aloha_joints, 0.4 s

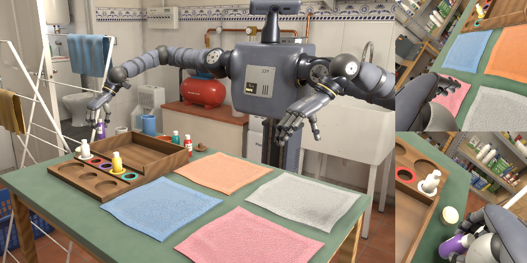R joints 34 94 -44 104 74 -46 29, 486 -514 98, 0 0 -100, 99 -15 0, 25, tips 15 27 124, 21 67 126, 4 67 126, -13 61 121, -27 63 109. L joints 4 78 15 136 92 -75 5, 380 280 192, 0 0 -100, -77 64 0, 96, tips 15 12 123, 21 -106 124, 4 -106 125, -13 -107 122, -28 -104 102. Torso joints 682. Base. Camera 1237 634 507, -73 -61 -32, -64 77 -1
[0.068, 1.355, 0.267, 2.368, 1.598, -1.317, 0.089, 1.00, 0.015, 0.012, 0.123, 0.021, -0.106, 0.124, 0.004, -0.106, 0.125, -0.013, -0.107, 0.122, -0.028, -0.104, 0.102, 0.589, 1.639, -0.760, 1.817, 1.286, -0.797, 0.500, 0.26, 0.015, 0.027, 0.124, 0.021, 0.067, 0.126, 0.004, 0.067, 0.126, -0.013, 0.061, 0.121, -0.027, 0.063, 0.109, 0.682, 0.000, 0.000, 0.000]

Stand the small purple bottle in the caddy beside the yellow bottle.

[0.071, 1.358, 0.262, 2.366, 1.599, -1.313, 0.088, 1.00, 0.015, 0.012, 0.123, 0.021, -0.106, 0.124, 0.004, -0.106, 0.125, -0.013, -0.107, 0.122, -0.028, -0.104, 0.102, 0.657, 1.565, -0.654, 1.829, 1.293, -0.984, 0.464, 0.10, 0.016, 0.041, 0.120, 0.021, 0.057, 0.123, 0.004, 0.062, 0.124, -0.013, 0.061, 0.121, -0.027, 0.063, 0.109, 0.682, 0.000, 0.000, 0.000]
